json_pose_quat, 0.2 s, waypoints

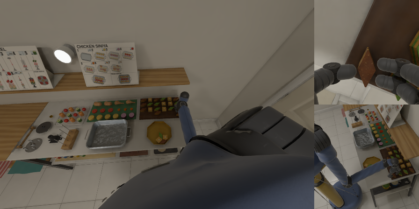R 541 -535 35, 0 1 -100, 100 -5 0, 31, tips 0 -28 159, 15 26 160, -15 26 160. Base. Head -29 52. Camera 120 -43 950, 54 -30 -79, -48 -88 0
{"arm": {"position": [0.541, -0.535, 0.035], "rotation": [0.001, -0.725, -0.689, -0.002], "gripper": 0.031, "thumb": [0.000, -0.028, 0.159], "index": [0.015, 0.026, 0.160], "middle": [-0.015, 0.026, 0.160]}, "base": [0.000, 0.000, 0.000], "head": [-0.500, 0.900]}

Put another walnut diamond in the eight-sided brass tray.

{"arm": {"gripper": 0.020, "thumb": [0.000, -0.021, 0.159], "index": [0.015, 0.021, 0.160], "middle": [-0.015, 0.021, 0.160]}, "head": [-0.498, 0.900]}
